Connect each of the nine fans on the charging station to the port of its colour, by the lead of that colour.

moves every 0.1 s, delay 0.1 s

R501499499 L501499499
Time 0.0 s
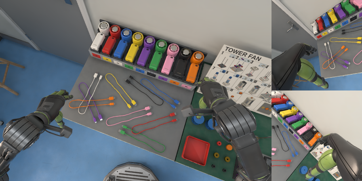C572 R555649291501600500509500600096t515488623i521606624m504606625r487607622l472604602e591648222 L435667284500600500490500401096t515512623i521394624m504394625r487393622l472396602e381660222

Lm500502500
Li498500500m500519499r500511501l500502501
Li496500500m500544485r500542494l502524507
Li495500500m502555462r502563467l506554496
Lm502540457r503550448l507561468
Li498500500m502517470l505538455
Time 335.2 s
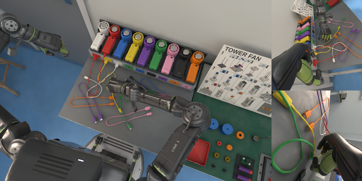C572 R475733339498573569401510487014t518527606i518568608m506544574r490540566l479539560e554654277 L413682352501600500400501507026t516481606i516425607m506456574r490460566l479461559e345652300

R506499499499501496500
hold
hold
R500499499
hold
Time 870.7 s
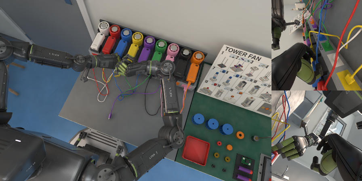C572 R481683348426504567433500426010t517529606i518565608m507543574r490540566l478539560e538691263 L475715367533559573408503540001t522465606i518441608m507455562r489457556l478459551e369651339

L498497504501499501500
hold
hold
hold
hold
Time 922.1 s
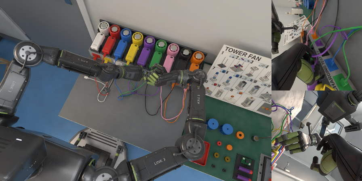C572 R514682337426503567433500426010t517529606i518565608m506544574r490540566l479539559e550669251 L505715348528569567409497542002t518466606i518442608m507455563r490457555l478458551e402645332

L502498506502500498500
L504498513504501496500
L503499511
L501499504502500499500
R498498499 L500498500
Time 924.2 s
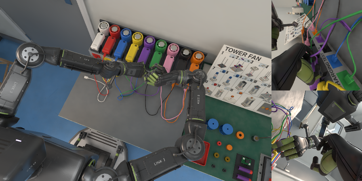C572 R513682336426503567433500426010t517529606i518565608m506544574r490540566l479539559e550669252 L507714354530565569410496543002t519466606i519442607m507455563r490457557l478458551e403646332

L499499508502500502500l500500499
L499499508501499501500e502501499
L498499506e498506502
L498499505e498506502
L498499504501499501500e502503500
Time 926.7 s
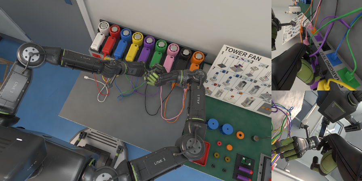C572 R513682337426503567433500426010t517529606i518565608m506544574r490540566l479539559e550669251 L507714355528565571410493542011t518472607i518436608m507456564r490458556l478459551e403647332

L496492491t500503499m500502507r500502507l501502505
L492486484t500499499m499500506
L487481479i500501500r500500504l500500502
R497498499i500499499 L481477478499498500500m500499503r500500504l500500504
R488498497497499497500t500501500 L470477483497496499500t500496499i500504499m500500501r500500502l501500503
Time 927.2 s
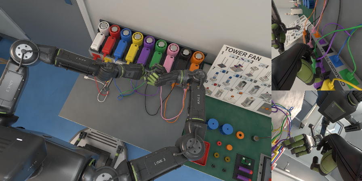C572 R513682337426503567433500426010t517529606i518565608m506544574r490540566l479539559e550669251 L502706347527565571409493541015t517474607i517432608m506457573r490459564l478460557e398642333

R477498494494498493500t500501500 L458479491495495499500t500499500i500501500m500500501r500500502e464481504
R464497492492497489500t500503499i500497499m500500499 L450480497494493499500t500494498i501505498m500500499r500500499e457480503
R455497491489496487500t500503500i500497500m500500501 L447482499493492499500t500499500i500501500m500500501r500500501e454483501
R450498491487496485500t500502500i500499500m500500499 L446483502493492500500t500497499i500504499m500500499r500500499
R448500493487496483500t500502501i500498501m500500501 L446486505493492501500t500502501i500499501m500500501r500500501
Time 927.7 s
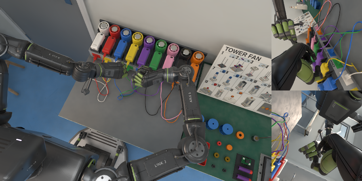C572 R493683332426530560437500422006t518532606i518562607m506543574r490540566l479539559e550662250 L475696344520572566405499530009t517470606i518436607m506457574r490460566l479461559e373632334

R447503497487495482500t500501500i500498500m500500499 L446489508493492501500t500499500i500503500m500499500r500500499
R447507502486495482500t500501500i500499500m500500501 L446492510492492501500t500501501i500499501m500500501r500500501
R448511507486496481500t500502499i500497499m500500499e475476542 L446494513492491501500e452492485
R449515511487496481500t500499500i500500501m500500501e467475547 L447495515492491501500e454493482
R451517513487496481500t500500501 L447497515492491501500t500501500e455497480
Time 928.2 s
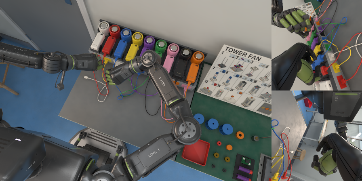C572 R465690334439568541445501417003t518534606i518560607m506543574r490540566l479539559e539650270 L446692350510581557401501515009t517471606i518436608m506457574r490460566l479461559e345628327

R452520515487496481500i500501500 L447499515491491501500e456511482
R455524515488496481500 L447501515490490501500e456521483
R458529514489497483500 L448504515489489501500
R465535513491498485500t500500499 L451508513488488501500
R473541511493499488500 L456510510488488501500e471526485
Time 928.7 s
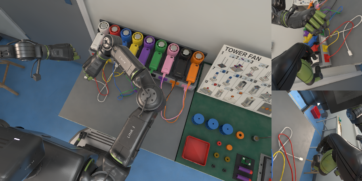C572 R443706341465592519450500413003t517533607i518561607m506543575r490540566l479539559e509648294 L416695358499591541400502494010t517471606i518435608m506457574r490460566l479461559e322638316

R481543509495499491500 L466509507490490500500e480523489
R487541507497500493500 L478506505493493500500e488512492
R491532505498500495500e476526508 L490502502
R495522503499500497500e484525506 L498500499499499501500
R498510501499500498500e491514502
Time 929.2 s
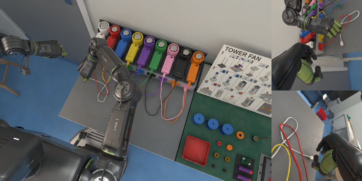C572 R436726345477596513451500413004t517533606i518561607m506543575r490540566l479539559e493661301 L405698360495595530401500484010t517471606i518435608m506457574r490460567l479461559e315644313

R499502499500500499500 L501498499
L500498499
hold
hold
hold
R502499499 L502499499
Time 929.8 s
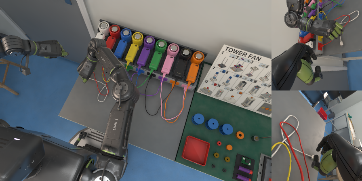C572 R435727345478597513451500413004t517533606i518561607m506543575r490540566l479539559e492662301 L405698360495595530401500483010t517471606i518435608m506457574r490460567l479461559e316644313

R503499499 L503499499
hold
hold
hold
R500508499
R500517499e497520500
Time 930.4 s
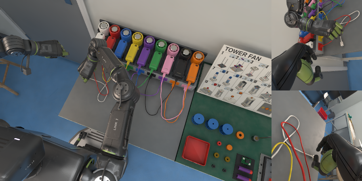C572 R436727346478597513451500413004t517533606i518561607m506543575r490540566l479539559e492663301 L406698360495595530401500483010t517471606i518435608m506457574r490460567l479461559e316644313

R500520499e497524499
R501519499e496521499
R503514498e499515498
R506509496e503510499
R509504496e507506498
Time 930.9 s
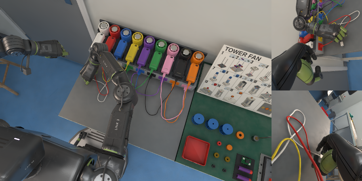C572 R437737346478597513451500413004t517533606i518561607m506543575r490540566l479539559e492673300 L406698361495595530401500484010t517471606i518435608m506457574r490460567l479461559e316644313

R510503495e508506498
R510502495
R509503496i500500501
hold
hold
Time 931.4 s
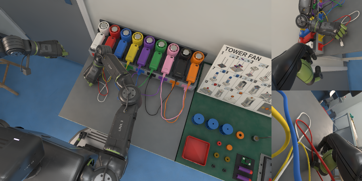C572 R440738344477597513451500413003t517533606i518560607m506543575r490540566l479539559e496674299 L406698360495595530401500483010t517471606i518435608m506457574r490460567l479461559e316644313

Rt500504500i500496501
hold
R503503499
Rt500502500i500496501
Ri500496501 L501499499
Rt500502500
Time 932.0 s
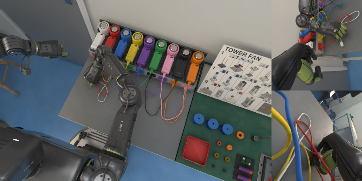C572 R441738344477597512451500413000t517537606i519557607m506543575r490540566l479539559e496674299 L406698360495595530401500483010t517471606i518435608m506457574r490460567l479461559e316644313

Ri500496500
Rt500503500i500496500
Rt501504500
Ri501496501
Rt501504500
hold
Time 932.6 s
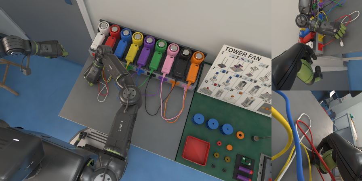C572 R441738344477597512451500413000t517540607i519553608m506543575r490540566l479539559e496674299 L406698360495595530401500484010t517471606i518435608m506457574r490460567l479461559e316644313

Rt501502499i500499500
Rt501505496i500495497m500500498r500500499l500500499
Rt501508495i501492496m500500497r500500497l501500497
Rt502509495i502491496m500500497
R502501499m500500497r500500497l501501497
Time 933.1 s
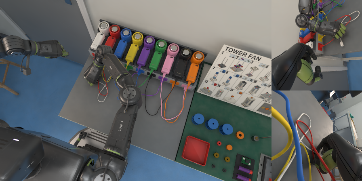C572 R441738344477597512451500413000t517540607i519553607m506543572r490540564l479539557e496674299 L406698360495595530401500483010t517471606i518435608m506457574r490460567l479461559e316644313

R503497499m500500497r500500497l501501497
R503491499i496494496m500500497
R500483498t498511494m500500497r500501497l500500498
R499480496t498508496i496495497m500500497l500500498
R499481496t500505497i499496498m500500497r500501497
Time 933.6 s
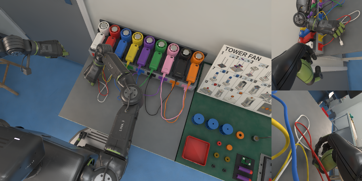C572 R441734344478597513451500413000t517540607i520553608m506544568r490541559l479540554e498671299 L406698360495595530401500484010t517471606i518435608m506457574r490460567l479461559e316644313

R499485497m500500497l500501499
R500492498m500501498r500501499
Rr500502499
Rl500501500
hold
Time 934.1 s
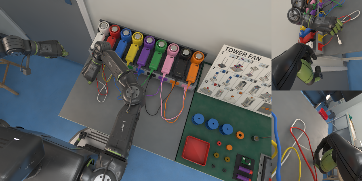C572 R441729343478597513451500413000t517540607i519553608m506544564r490542557l478541552e499668299 L406698360495595530401500483010t517471606i518435608m506457574r490460567l479461559e316644313

hold
R500495497503503504500
R499490496506506508500
R500484494509510513500t501507496i501495497
R499480492512513517500i501494496m500500499 L501498498
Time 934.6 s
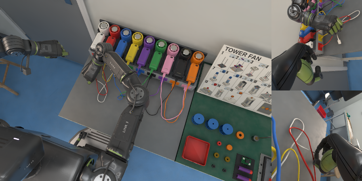C572 R440726343471594520446501416000t517540607i519553608m506544564r490543557l478542552e510668295 L406698360495595530401500483010t517471606i518435608m506457574r490460567l479461559e316644313

R499480490513514518500t502508495i502493496l500500499 L506494494498498499500
R498481491513515518500t502509494i502492495 L513490490494495498500
R498484492513516519500t502510494r499500499 L523494489493493498500
R498487492514516519500i500491495 L532501489493491499500
R499489493513516517500m500501499 L535510492496490500500e532483520
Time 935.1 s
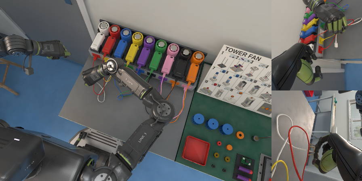C572 R438716340453571552424497435000t519540607i522552608m507544563r490543556l478542551e532675278 L413697356495598522403501475010t517471606i518435608m506457574r490460567l479461559e323639318

R498489494512516517500 L534517497500490500500
R498491494510513514500i502492495 L530521498502492500500
R498493495508510510500 L527522497502493500500
R499496498505505506500t501508495i501493496 L519519495502495500500
R500498499t499506496i498496497 L511516492
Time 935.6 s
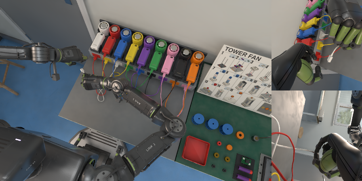C572 R437710338453548575412486454000t519540608i522552609m507545562r489543556l478542551e539683267 L430707355491598520408500461010t517471606i518435608m506457574r490460567l479461559e340636328

Rm500499501 L504509493
R499499499500500500500r500500501l501500501
Rm500500502
Rm500500501
L500499499
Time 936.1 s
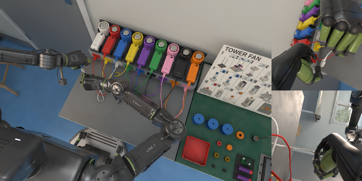C572 R437710338453546575412486454000t517540607i519553608m507545564r489543557l478541552e539683267 L431711353491597521408500460010t517471606i518435608m506457574r490460567l479461559e341638329

hold
hold
R499500499 L499499499
hold
R499499499
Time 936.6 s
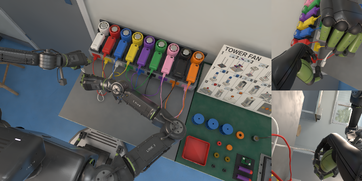C572 R437710338453546575412486454000t517540607i519553608m507545564r489543557l478541552e538683267 L431711353491597521408500460010t517471606i518435608m506457574r490460567l479461559e341638329

hold
hold
hold
hold
hold
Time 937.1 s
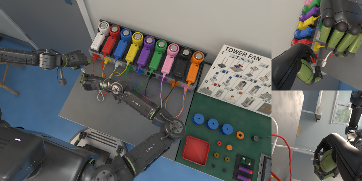C572 R437710338453546575412486454000t517540607i519553608m507545564r489543557l478541552e538683267 L431711353491597521408500460010t517471606i518435608m506457574r490460567l479461559e341638329

hold
hold
hold
hold
hold
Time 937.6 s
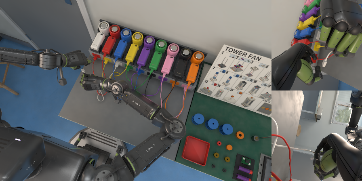C572 R437710338453546575412486454000t517540607i519553608m507545564r490543557l478541552e538683267 L431711353491597521408500460010t517471606i518435608m506457574r490460567l479461559e341638329

hold
hold
hold
hold
hold
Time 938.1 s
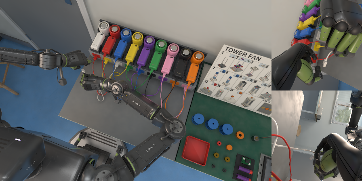C572 R437710338453546575412486454000t517540607i519553608m507545564r489543557l478541552e538683267 L431711353491597521408500460010t517471606i518435608m506457574r490460567l479461559e341638329

L500500497500499506500
L501500494501499512500
L503501492501499518500e536479505
L503502491501499521500e544478504
L503501492501499518500e538485503
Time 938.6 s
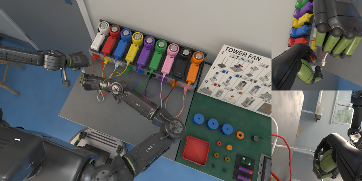C572 R437710338453546575412486454000t517540607i519553608m507545564r489543557l478541552e538683267 L431711351471593521411482458010t517471606i518435608m506457574r490460567l479461559e355630331

L502500494501499513500e528490501
hold
hold
R499499499 L498499499500500500500
hold
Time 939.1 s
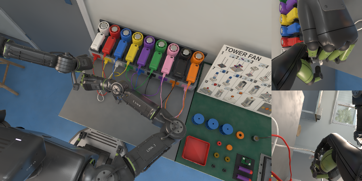C572 R437710338453546575412486454000t517540607i519553608m507545564r489543557l478541552e538683267 L431712349456587522415468457010t517471606i518435608m506457574r490460567l479461559e362628331

L500500499
L500501498499500500500
L500505497496500500500
L500508496493501500500
L500509496493501500500
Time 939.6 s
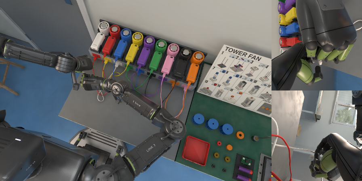C572 R437710338453546575412486454000t517540607i519553608m507545564r489543557l478541552e538683267 L431713348456588518415466459010t517471606i518435608m506457574r490460567l479461559e362629332

L500507496494500500500
hold
hold
L498499500
L496500502t500495500i500505500
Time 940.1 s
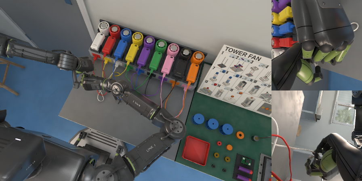C572 R437710338453546575412486454000t517540607i519553608m507545564r489543557l478541552e538683267 L431716347456589512415463462010t517471606i518435608m506457574r490460567l479461559e362631333

hold
Li500505500
Lt500498500i500505500
Li500505500
Lt500501499i500502499r500500499
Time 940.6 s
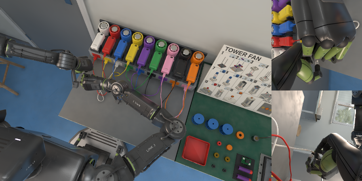C572 R437710338453546575412486454000t517540607i519553608m507545564r489543557l478541552e538683267 L430716347456589512415463462003t517467607i518441608m506457574r490460567l479461559e361632333

Lt501496497i501505496m500500498r500500497l500500498
Lt502491495i502508494m500500497
Lt502490495i502509495m500500497r500500497l500500497
Lt501489495i502511495m500500497r500500497
Lm500500497l501500498
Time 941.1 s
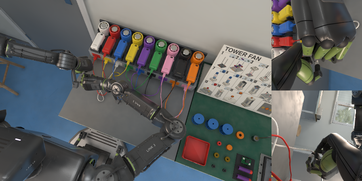C572 R437710338453546575412486454000t517540607i519553608m507545564r489543557l478541552e538683267 L430716347456589512415463462001t518466606i519442607m506457571r490460563l479460556e361632333

Lt501489495i502511494m500500497r500500497l501499498
Lt501488494m500500497l500499498
Lt500491495i501509495
Lt500497499i500503499m500500501r500500501l500501501
Lt500501500i499499500
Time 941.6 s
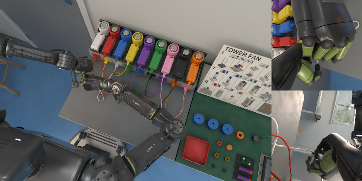C572 R437710338453546575412486454000t517540607i519553608m507545564r489543557l478541552e538683267 L430716347456589512415463462001t517466606i519442608m506457567r491460560l479460554e361632333

Lt501504500i500497500
Lt500505501i499496499
Lt500503500
Lt500499500i499497500m500500502r500500502l500500502
Lm500500504
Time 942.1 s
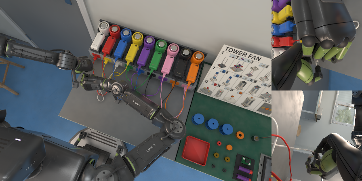C572 R437710338453546575412486454000t517540607i519553608m507545564r489543557l478541552e538683267 L430716347456589512415463462008t518471607i518438608m506457569r491460561l479461555e361632333

Lt500499500i500499500m500500504r499500503
L500500498l500500502
L501501497m500500502r500500502
L501501497r500500502l500500502
Lm500499501
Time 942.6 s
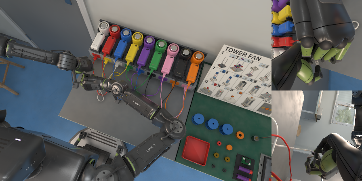C572 R437710338453546575412486454000t517540607i519553608m507545564r489543557l478541552e538683267 L430717347456589512415463462007t518469607i518437608m506457573r490460565l478461558e362632333

hold
Lt500495500i501505500
hold
Li501505500
Lt500502499i500501499
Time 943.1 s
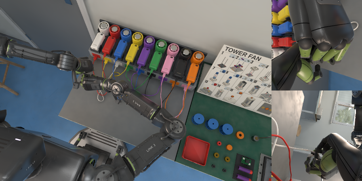C572 R437710338453546575412486454000t517540607i519553608m507545564r489543557l478541552e538683267 L431717347456589512415463462002t518466607i519440608m506456574r490460566l478461559e362632333

Lt500498497i500505497m500500499r500500499l501500499
Lt501493495i501508495m500500497r500500497l501500497
Lt501489495i502510495
Lm500500497r500500497l501500497
Lt501489495i502511494m500500497r500500497l501500498
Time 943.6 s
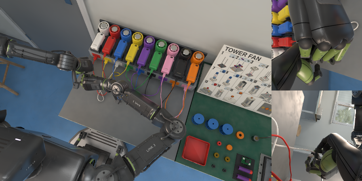C572 R437710338453546575412486454000t517540607i519553608m507545564r489543557l478541552e538683267 L431717347456589512415463462002t518466605i519442608m506456571r490460563l479461557e362632333

Lt501489495m500500497l500500498
Lm500500497r500500497l500500498
Rt501506497m500500501 Lm500500497l500500498
Rt501503497i500498498m500500502r500500502l500500501 Lm500500497r500499497l500499498
Rt501497498i500504499m500499505r500498504l501498503
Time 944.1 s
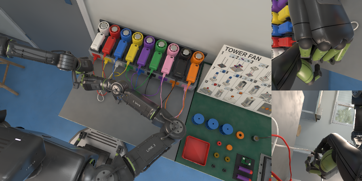C572 R437710338453546575412486454000t517540607i519553608m507544564r490543557l478541552e538683267 L431717347456589512415463462001t518466606i519442608m506456566r490460559l479460553e362632333

Rt501493499i499507500m500499508r500498507l501498506 Lm500500497r500499498l500499498
Rt500492501i499507501r500499504l500499503
Rt500495501m500500505l500500502
Ri500502500r500500502l500500502 Lm500499499r499499499l500499499
Rr500499503l501499503
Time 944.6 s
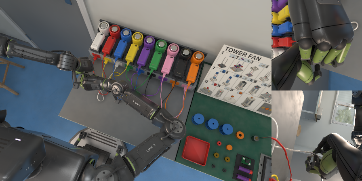C572 R437710338453546575412486454003t517533607i518560608m507543573r490541563l478540557e538683267 L431717347456589512415463462001t518466606i519442608m506456563r490459557l478459551e362632333

R501498497r500500502l500500502
R505495490r500500501 Lr500498499
R511491481501500499500t500498500i500502500
R517487473503498497500l501500500
R520483471505496495500t500496500i499503500 L500498499501501499500
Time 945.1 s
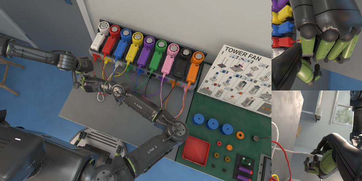C572 R441708332453546576412487454006t517532607i518562608m507543574r490541566l478539559e544679261 L430717347456589512415463462002t518466606i519442608m506455562r490457556l478458550e362632333

R519474482510493496500t500497500 L501497503504505496500
R516466497513490499500 L501495509508509493500
R510464515513490503500 L500494514513514489500
R504466529512490506500 L501493517516518486500
R501474538511491508500 L502494518517519487500e470512496
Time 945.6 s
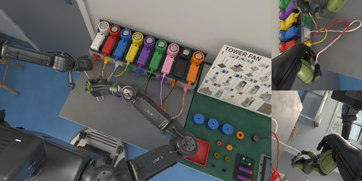C572 R449692331443531576420499440010t517529606i517564608m507543574r490541566l479539559e545682257 L432715352472590532406480473002t518466606i519442608m506455562r490457556l478458550e351635332

R501481543510492509500 L503495519518520488500
R502489545510492508500 L506497520518522492500
R503494545509493507500 L508500521519522496500
R503496537507495506500 L510502521520522499500
R502498526505496505500 L511504520519521500500
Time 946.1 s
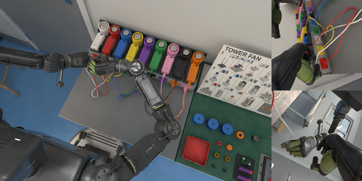C572 R449683354428508569431499428010t517529606i517564608m507543574r490541566l479539559e530690274 L437714365506575565401499510002t518466606i519442608m506455562r490457556l478458550e342644331

R501498513 L509503516515517501500
L506501511511512501500
L503500505506506500500
hold
hold
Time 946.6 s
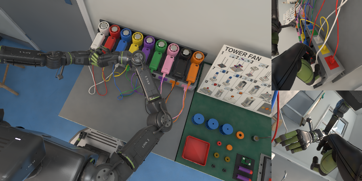C572 R450683360426503567433500426010t517529606i517564608m507543574r490541566l479539559e527690277 L441715372522561576406493532002t518466606i519442608m506455562r490457556l478458550e342648332

L500499499500500500500
L501498501500500499500
L505497508500502493500
L507496515500504488500
L503498512500502492500
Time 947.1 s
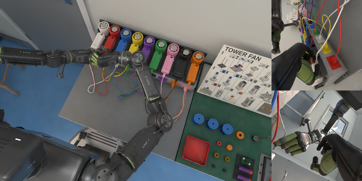C572 R450683360426503567433500426010t517529606i517564608m507543574r490541566l479539559e527690277 L443714376530558576406502535002t518466606i519442608m506455562r490457556l478458550e339654332

L501498505
L501498501501500499500
hold
hold
hold
